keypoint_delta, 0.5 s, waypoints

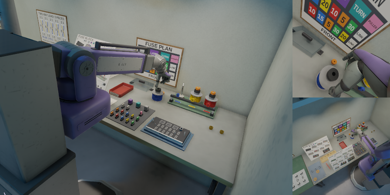R 150 550 1152, -2 100 2, 53 -1 85, 60, tips 15 -6 122, 16 101 119, 6 37 87, -8 31 78, -18 32 70. Base. Camera 656, 5 49 87, 100 -10 0

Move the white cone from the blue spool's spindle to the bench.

R616473491482494601494492505t500519486i500480489m500500500r500500500l500500500 B500500500
